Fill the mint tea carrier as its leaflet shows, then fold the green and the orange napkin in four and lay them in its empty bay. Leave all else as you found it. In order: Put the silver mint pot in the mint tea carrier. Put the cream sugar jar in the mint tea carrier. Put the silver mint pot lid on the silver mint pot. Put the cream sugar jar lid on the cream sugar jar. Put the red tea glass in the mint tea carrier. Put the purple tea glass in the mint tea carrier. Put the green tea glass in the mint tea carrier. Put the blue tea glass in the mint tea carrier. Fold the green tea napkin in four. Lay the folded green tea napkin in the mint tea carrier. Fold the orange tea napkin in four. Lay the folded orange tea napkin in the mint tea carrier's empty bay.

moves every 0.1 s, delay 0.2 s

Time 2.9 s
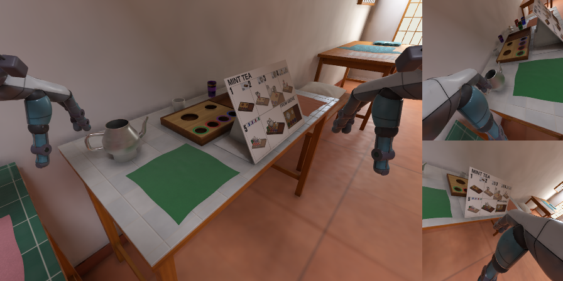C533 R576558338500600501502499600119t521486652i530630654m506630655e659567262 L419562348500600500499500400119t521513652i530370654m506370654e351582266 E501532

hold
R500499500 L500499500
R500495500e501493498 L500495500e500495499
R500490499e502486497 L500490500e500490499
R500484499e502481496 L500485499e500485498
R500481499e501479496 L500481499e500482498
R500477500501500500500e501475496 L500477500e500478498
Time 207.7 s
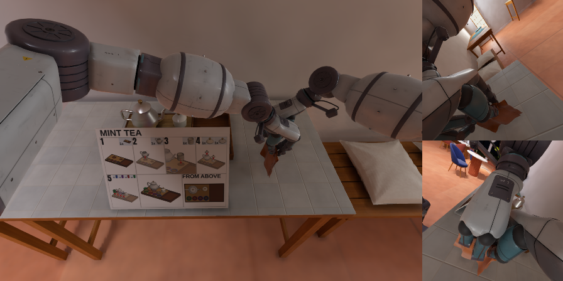C549 R555642383498600494400499506000t520544654i530562655m506563654e642573299 L557642369500599510400501492000t521456654i530435655m505437656e427549339 E500549

R479492535498499500500 L479492534499501500500e490507497
R484493527499500500500 L485494525
R492497514 L492497513
hold
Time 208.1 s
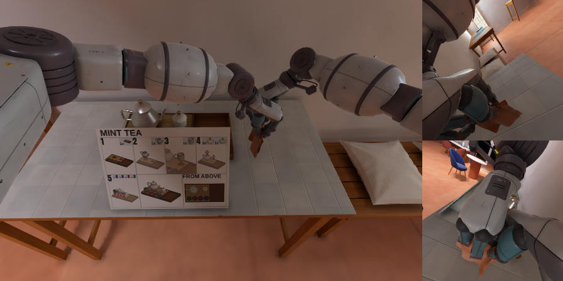C549 R545637399498600490400498504000t520544654i530562655m506563654e628573312 L548638385501600509400501493000t521456654i530435655m505437656e422552337 E500549

hold
hold
R500500500 L500501500 B501500500
B510501500
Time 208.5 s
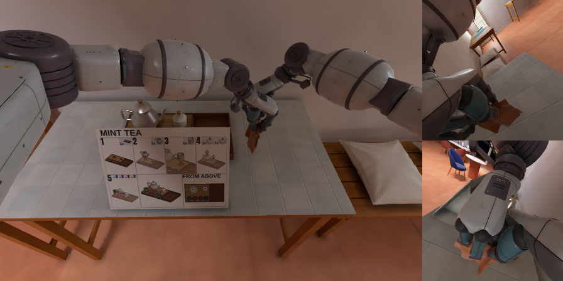C549 R543637401497600491400498504000t520544654i530562655m506563654e626573313 L546637388501600510400501493000t521456654i530435655m505437656e422552337 E500549

B525502500
B538503500
B544504500
B539503500
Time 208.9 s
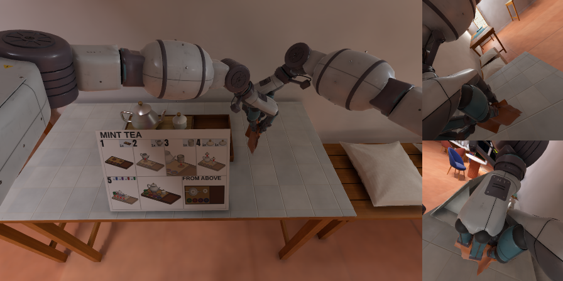C549 R544636402498600492400498504000t520544654i530562655m506563654e626573318 L546636389501599511400501493000t521456654i530435655m505437656e422552342 E500549

B525502500
hold
hold
hold
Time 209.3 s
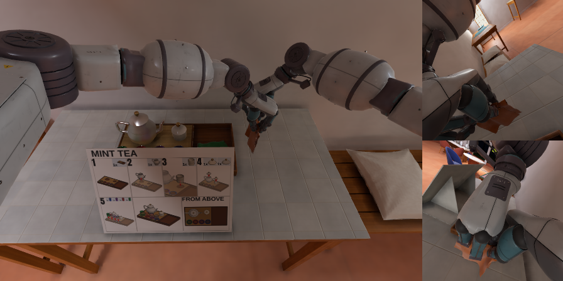C550 R544638400498599490400498504000t520544654i530562655m506563654e626573310 L546639386501600508400501493000t521456654i530435655m505437656e422552334 E500549

hold
hold
hold
hold
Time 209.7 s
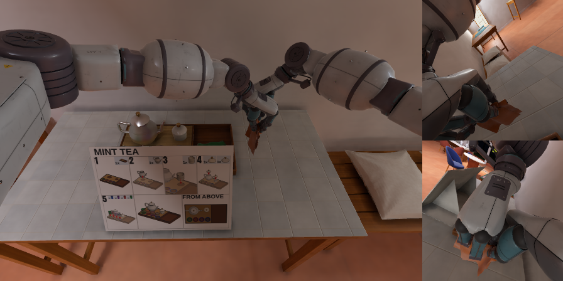C549 R544636402498600491400498504000t520544654i530562655m506563654e626574315 L546637388500599510400501493000t521456654i530435655m505437656e422552339 E500549

hold
hold
hold
R500501502 L500501502
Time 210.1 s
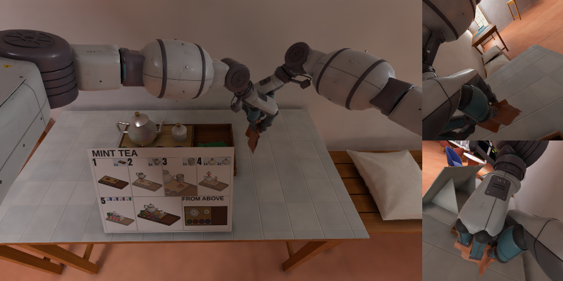C549 R544637401498600491400498504000t520544654i530562655m506563654e626573313 L546637388501600510400501493000t521456654i530435655m505437656e422552337 E500549

R500501502500500500500
hold
hold
hold
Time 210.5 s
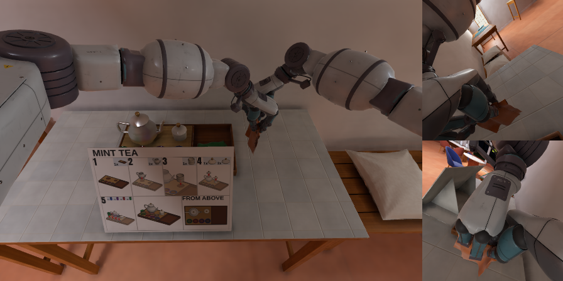C549 R544637401498600491400498504000t520544654i530562655m506563654e627573312 L546638388501600509400501493000t521456654i530435655m505437656e422552337 E500549

hold
hold
hold
R493502514 L493502513500500501500
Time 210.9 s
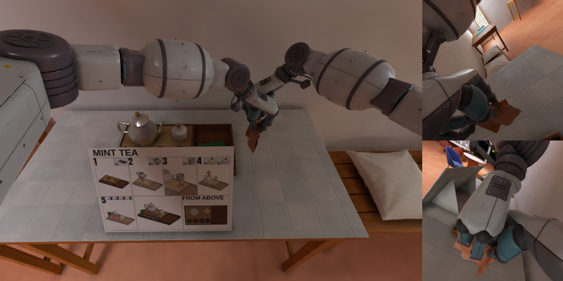C549 R544637401498600491400498504000t520544654i530562655m506563654e627573313 L546637388501600510400501493000t521456654i530435655m505437656e422552338 E500549

R486504527499500500500 L487504526501500503500
R481511534 L481510534501500504500
R479519534499499499500 L480518533500500503500e507511500
R480527522 L480526521
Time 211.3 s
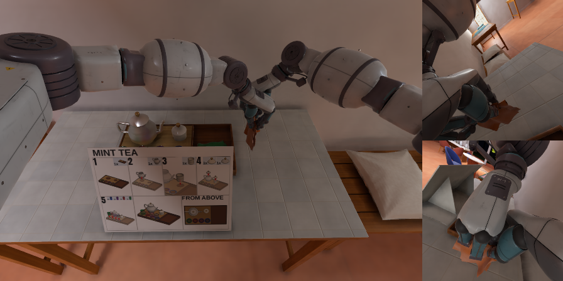C549 R540638409497599490400497504000t520544654i530562655m506563654e616575320 L542639395498599510400498493000t521456654i530435655m505437656e423555338 E500549

R480531509e474511510 L481531507
R476531500e481512505 L475530499501499498500
R469525499e480512505 L469525498501500496500
R465521499e477511505 L463521499501500496500
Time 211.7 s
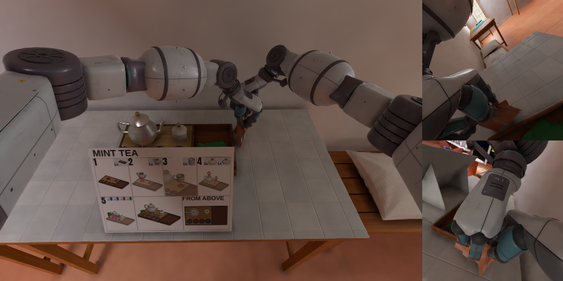C549 R531650416498599489400498503000t520544654i530562655m506563654e602580325 L534650402496599510400497493000t521456654i530435655m505437656e421563335 E500549

R463521499e475510505 L462522499500500496500
R465518501501500499500e476508506 L464518500500500496500
R467516500501500498500e476506506 L467516499
R468516498e475506506 L468515498500500498500
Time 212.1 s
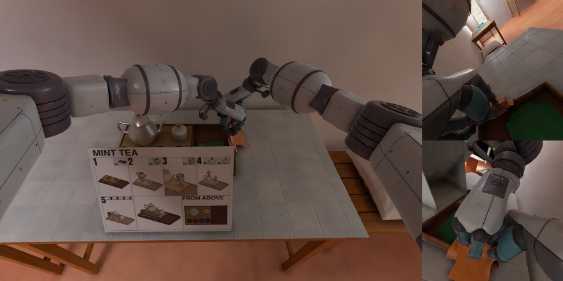C549 R517659416498599489400499504000t520544654i530562655m506563654e592584328 L519659402502599511400503493000t521456654i530435655m505437656e408570330 E500549

R467512499500500498500e474504506 L468511499500500498500
R466513499500500498500e472505506 L466513499
R466515499500500498500e471506505 L467515499499500498500
R472510501e475503503 L471511501
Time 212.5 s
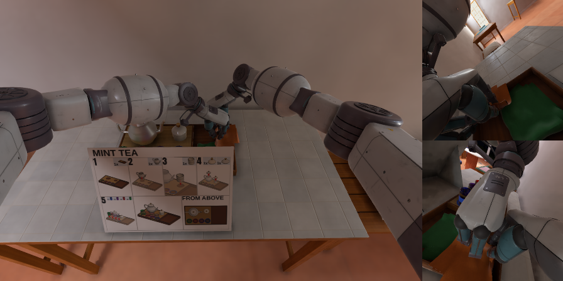C549 R502665416501599489400501503000t520544654i530562655m506563653e580586331 L505665402505599511400506494000t521456654i530435655m505437656e398575325 E500549

R478507500501500499500t502518494 L478508500500500499500
R489506499t502513496i499496498m500501500 L489505499t501487496i499505497m501503497
Rt501503498i500507500m500508500 Lt501497499i499495500m501493499
Rt501496499i500514500m500513501 Lt500505499i500486501m501490498
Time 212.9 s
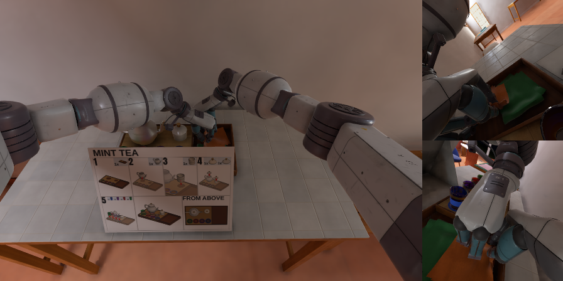C549 R492669415503599490400503504000t520544654i530562655m506563653e572587332 L494669401507599510401508494000t521455654i530435655m505437656e393579320 E500549

R500499501500500500500t501494500i500514500m500513501 Lt500507500i500489500m500488499
R499501500i500512500m500507501
Ri500504500 Li500499499m500496500
hold
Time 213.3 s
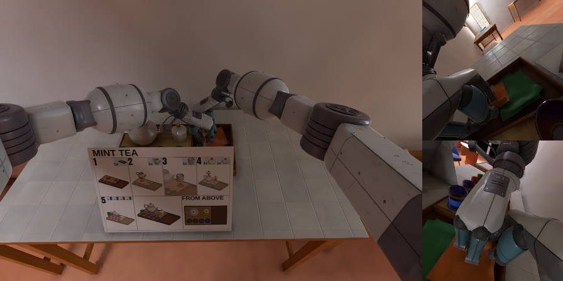C549 R491670416503599490400503504015t521541653i530575655m506576654e571587332 L494670401507599510401508494015t521459653i530423655m506425654e393579320 E500549

Lt500501500i500499500
R500499500t500498500i500502500m500502500 L500499500t500503500i500498500m500498500
R500498500i500502500 L499498500
R498495500t500498500 L498496500t500502500
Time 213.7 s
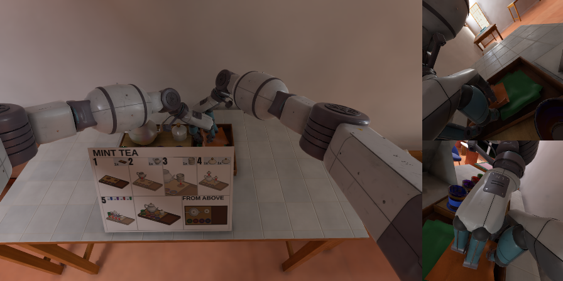C549 R491670416503599490400503504018t521539653i530577655m506577655e571587332 L494670401507599510401508494018t521461653i530422654m506423654e393579320 E500549

R497493500 L498493500
R496489500 L497489500
R497485500t500499500i500501500m500501500 L496484500t500501500i500498500m500498500
R497478500t500498500m500502500 L497479499e492486500
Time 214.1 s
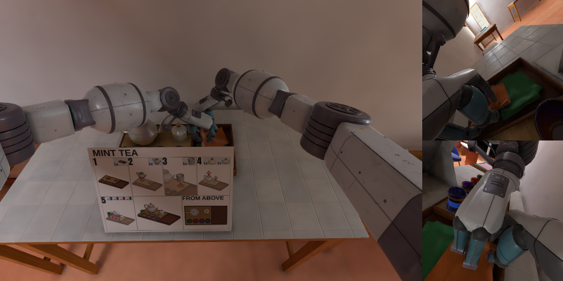C549 R490667416503599490400504504022t521537653i530579655m506579655e572586332 L493667401507599510401508493022t521463653i530421654m506421654e391577320 E500549

R498475500i500501500 L498476499e492484500
R499481500i500501500 L499482500e495488500
R500492500 L499491500
R500499500
